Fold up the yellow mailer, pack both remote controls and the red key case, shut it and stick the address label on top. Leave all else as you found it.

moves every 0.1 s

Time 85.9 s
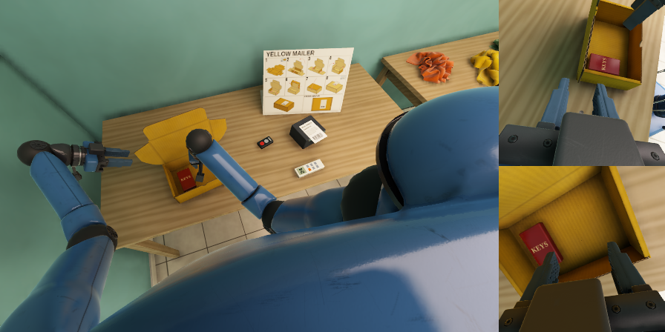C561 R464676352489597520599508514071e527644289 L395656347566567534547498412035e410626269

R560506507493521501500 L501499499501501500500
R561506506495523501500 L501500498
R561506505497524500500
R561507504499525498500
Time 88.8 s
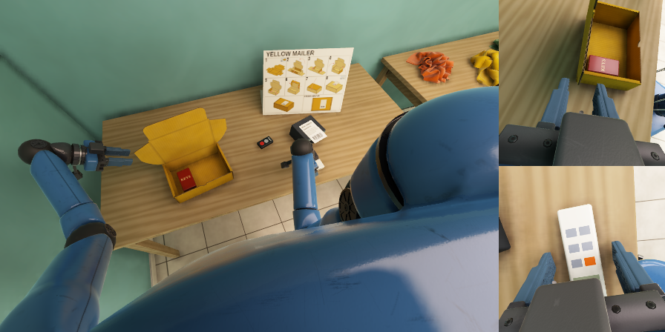C561 R573701362538591516539500408077e548649272 L395656347566567534546498411035e410626269

R501505500
hold
hold
R500500500500500500472
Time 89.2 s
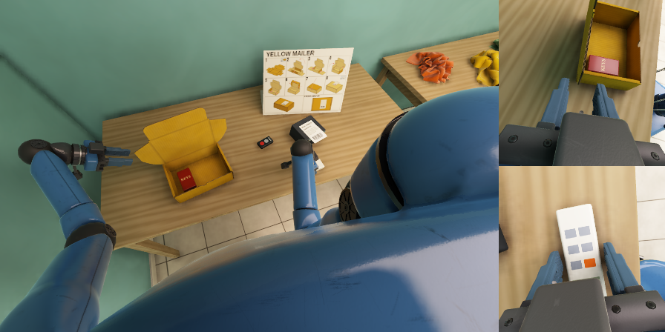C561 R573702362538591517539500408050e548649272 L395656348566567534546498411035e410626269

hold
hold
hold
R500498500
R500490500
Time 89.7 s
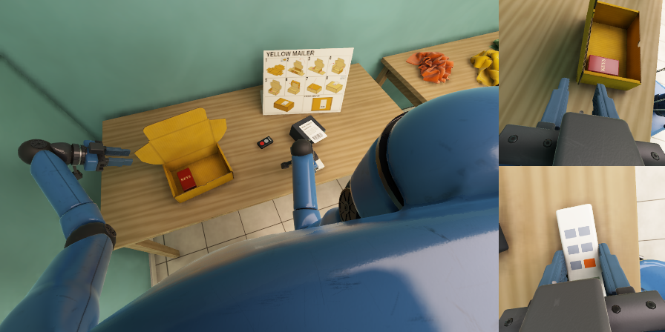C561 R573701362538591517539500408045e548649272 L395656348566567534546498411035e410626269

R500479500
R500465500
R500454499
R500449499
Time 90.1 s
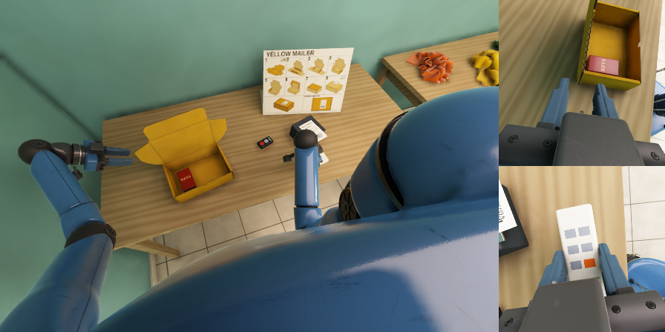C561 R573688362538591517540501408045e548649273 L395656348566567534546498411035e410626269

R501452500500500499500
R501471500
R500491500
hold
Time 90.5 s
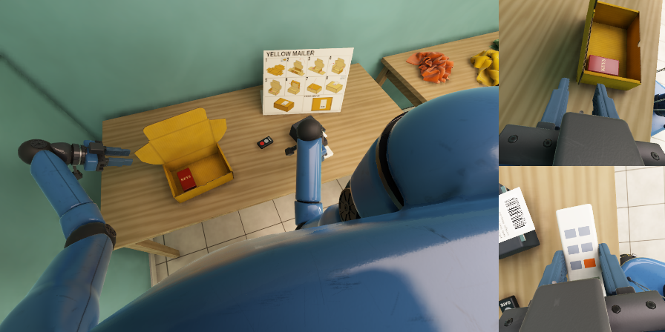C561 R573674361539590517540500408045e548648276 L395656347566567533546498411035e410626269

hold
R476500501498490502500
R452501502496481505500
R444501502495478505500
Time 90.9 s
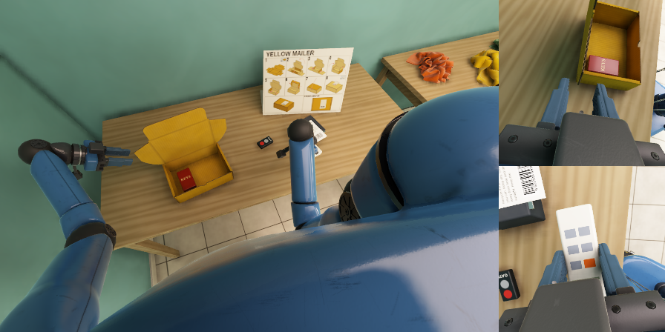C561 R559675362532593520556499417045e547648276 L395656348566567534546498411035e409626269

R443500501496477505500
R443499501497477504500
R444499501497477504500
R444499501497477505500
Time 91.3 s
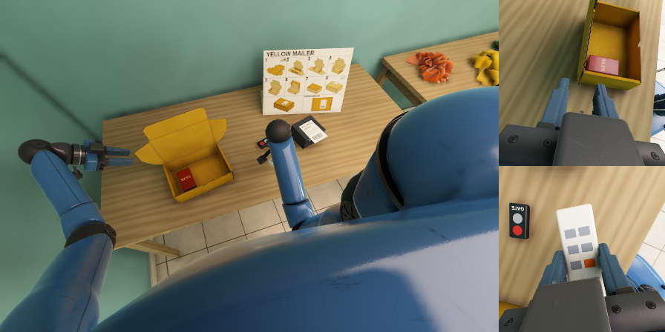C561 R534675362519595524581499441045e546648277 L395656348566567533546498411035e410626269

R444500500497477505500
R443499499498477504500
R443498499498477504500
R444498498498478504500
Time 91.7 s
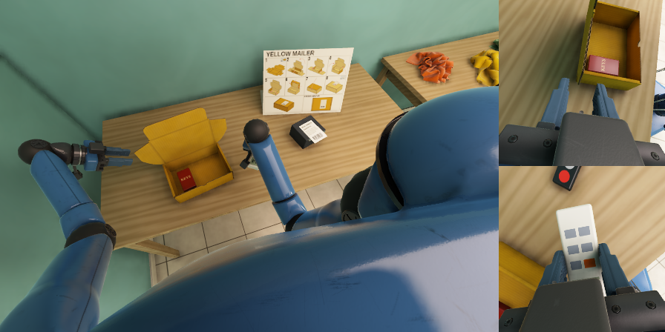C561 R509674362505597525596502473045e542648282 L395656348566567533546498411035e410626269

R444497497499478503500
R444496496501479502500
R445495495503480501500
R445495494505480501500
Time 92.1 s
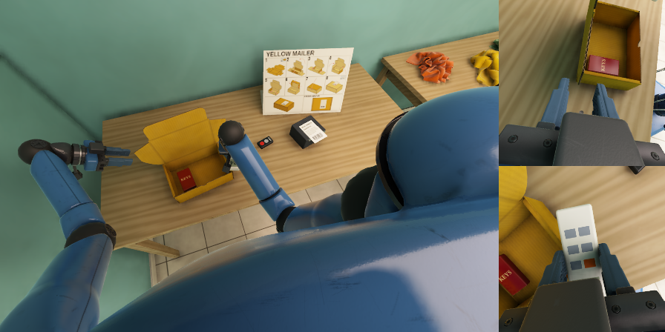C561 R485673360495596527600504504045e536646286 L395656347566567533546498411035e410626269

R445497493506480501500
R446499493507480501500
R446501492508481500500
R446504491508481500500
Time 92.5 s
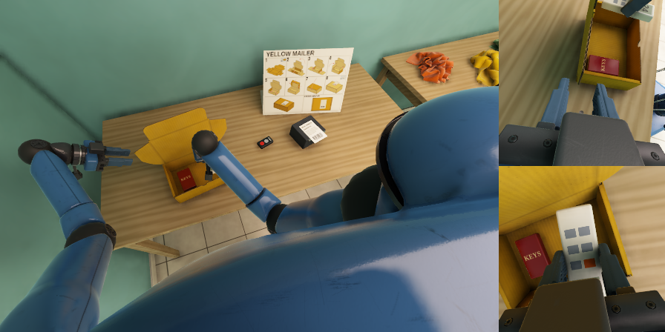C561 R461673356486593535594502533045e528645288 L395656348566567533546498411035e410626269

R450507491508482500500
R469514494505489501500
R490522498502496501500
R500531500
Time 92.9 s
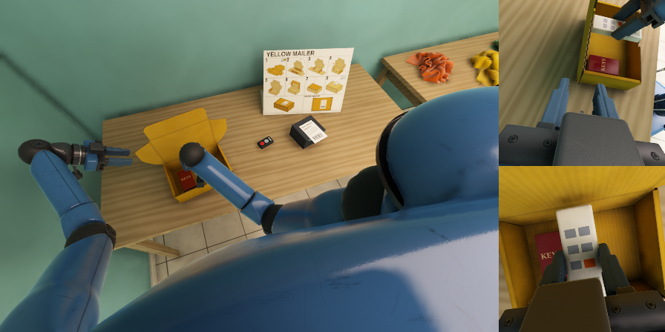C561 R450681354481591538589500546045e525644287 L395656348566567534546498411035e410626269

R502537500
R501538500
R500536500
R500528500
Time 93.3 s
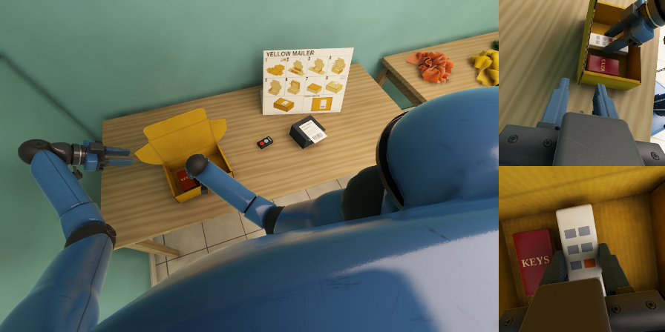C561 R450696354481590538589500546045e526645286 L395656347566567534546498411035e410626269

R501519500500500500510
R501509500
hold
hold
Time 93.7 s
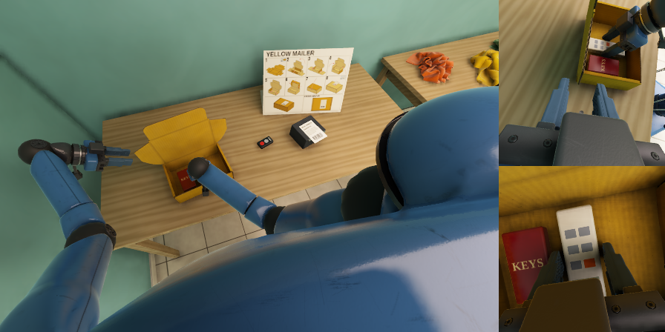C561 R450701355481590538589500546055e527645286 L395656348566567534546498411035e410626269

R500500499
hold
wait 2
R500490500
R500478500
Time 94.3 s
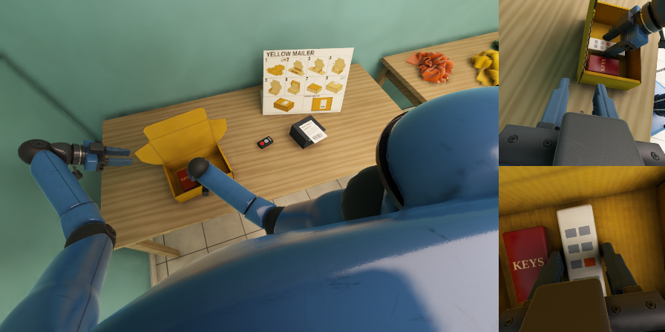C561 R450700354481590538589500546055e527645286 L395656347566567533546498411035e410626269

R500466500
R501458500
R500454500
R504457502499503500517
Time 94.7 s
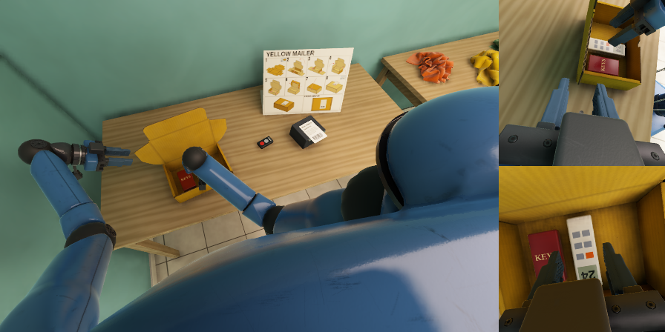C561 R450682354480590538589500546055e526644287 L395656348566567534546498411035e410626269

R523469513496518501500
R543484525492533501500
R554500529491538501500
R557510529493539502500
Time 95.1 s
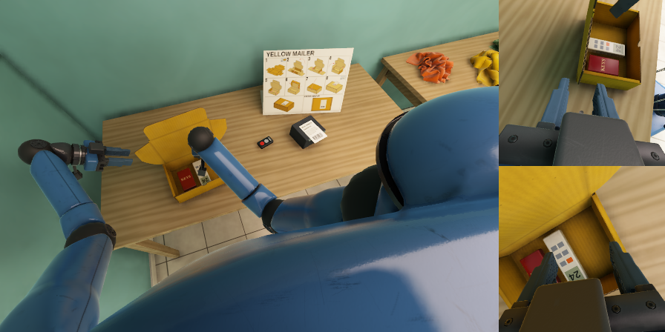C561 R466674363494594534600504506072e526643292 L395656348566567534546498411035e410626269

R557512529494540502500
R556510529495541501500
R555510531496540500500
R554511532496538499500
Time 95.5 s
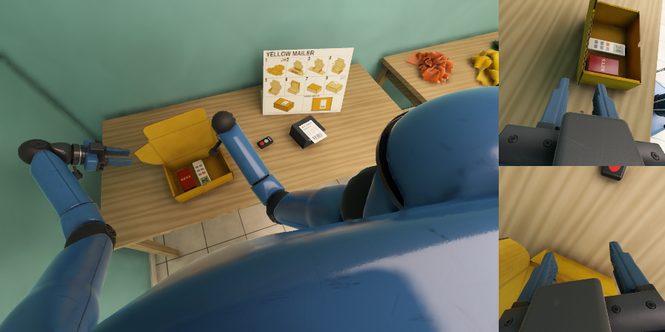C561 R491679377510596525585505447072e529642299 L395656348566567534546498411035e410626269

R552509534497535498500
R548508533498531497500
R529504520499519498500
R509501506
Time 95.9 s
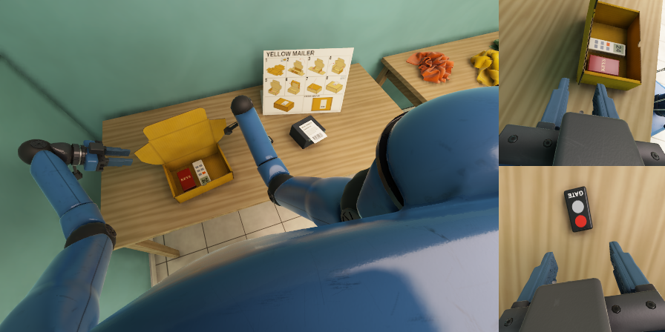C561 R510683389522597513553500416072e530638309 L395656347566567533546498411035e409626269

hold
hold
hold
hold
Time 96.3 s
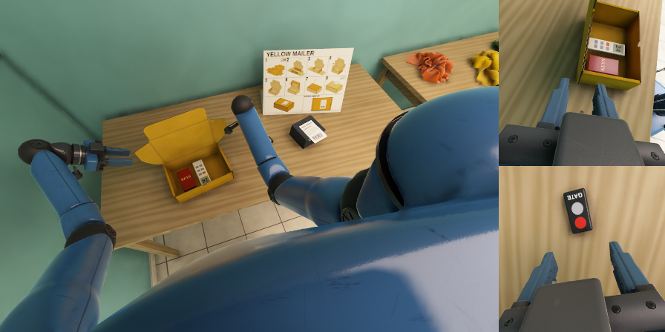C561 R510683390522597514553500415072e530638310 L395656348566567534546498411035e410626270

hold
hold
R500500500
hold
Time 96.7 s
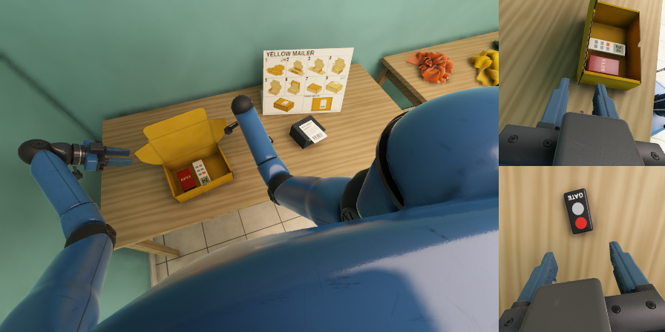C561 R510683389522597514554500416072e530638309 L395656347566567533546498411035e410626269

hold
hold
R513515508500496500500
R525530515500492500500
R527535516
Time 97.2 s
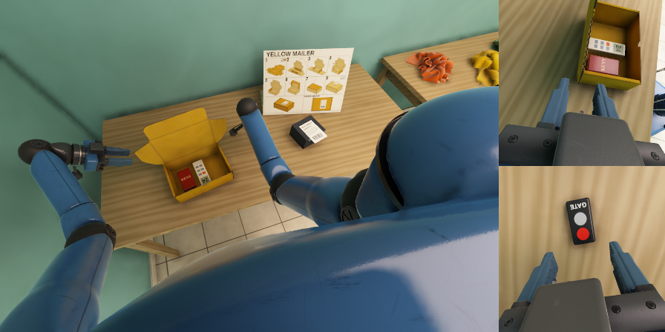C561 R516689393521597515558500419072e533638310 L395656348566567534546498411035e410626269

R522533515500498501500
R514526510
R507518505500500500480
R502510502
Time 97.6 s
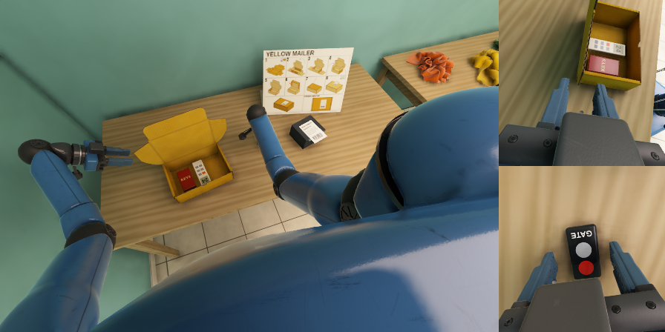C561 R522701397520597515560500420072e534637313 L395656347566567533546498411035e409626269

R501504501
hold
R500500499
R500500499500500500472
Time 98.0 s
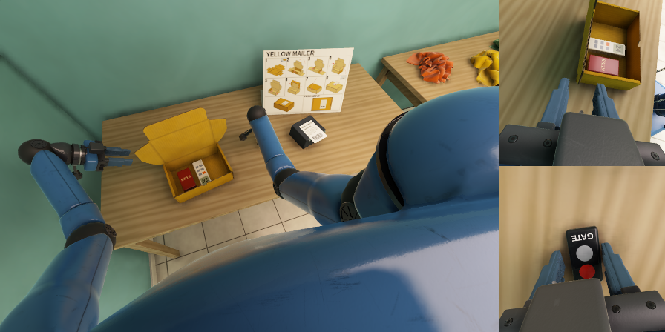C561 R522703398520597515560500420052e534637313 L395656348566567534546498411035e410626269

hold
hold
hold
R500498500
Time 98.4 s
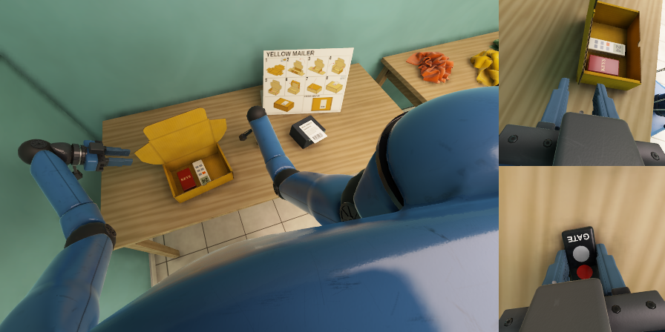C561 R522703398520597515560500420039e534637313 L395656348566567534546498411035e410626269

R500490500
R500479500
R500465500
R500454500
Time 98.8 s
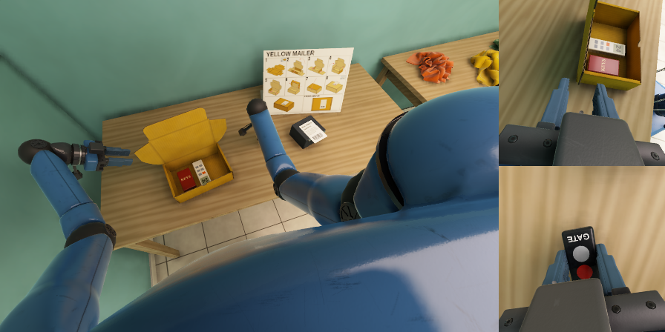C561 R522691398520597515560500420039e535637313 L395656347566567533546498411035e410626269

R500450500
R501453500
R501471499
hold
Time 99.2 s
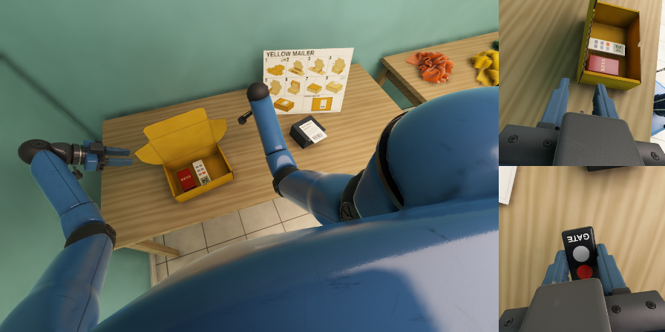C561 R523675398520597515560500420040e534636315 L395656348566567534546498411035e410626269

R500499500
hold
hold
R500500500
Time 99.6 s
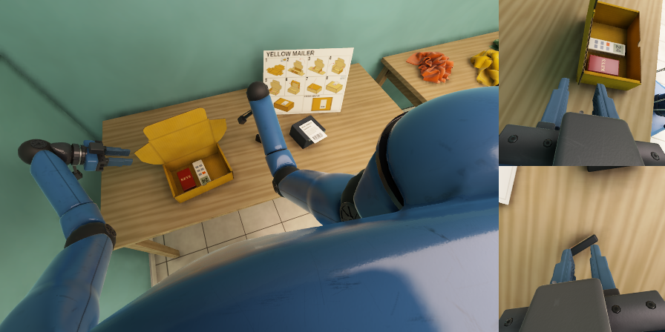C561 R522675398521597515560500420024e534636315 L395656348566567534546498411035e410626269

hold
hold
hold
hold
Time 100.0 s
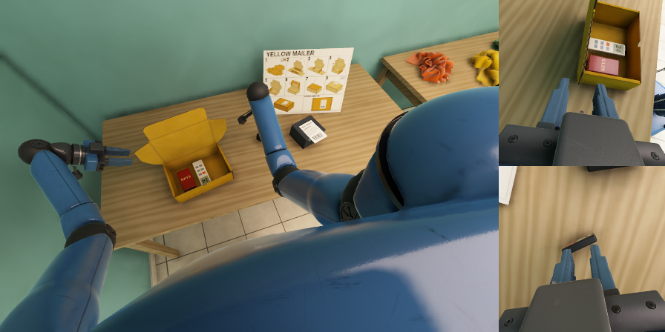C561 R522675398520597515560500420024e534636315 L395656348566567534546498411035e410626269

hold
hold
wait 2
R498508500497495503540
R497517501493490507540
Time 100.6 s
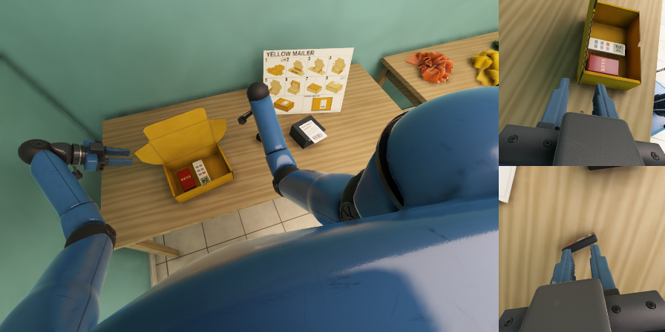C561 R522677398518597514562499422024e534636315 L395656348566567534546498411035e410626269

R497520502492488508540
R497520502493488508540
R497520501493488508540
R496518501493489508538
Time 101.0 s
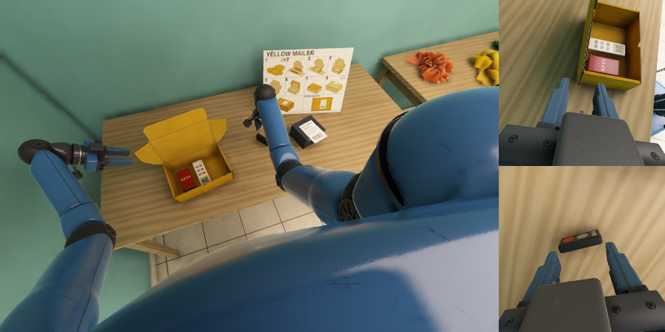C561 R521686399505600504576499435070e536634319 L395656347566567534546498411035e410626269

R498510500495493505500
R500503500
hold
hold
hold
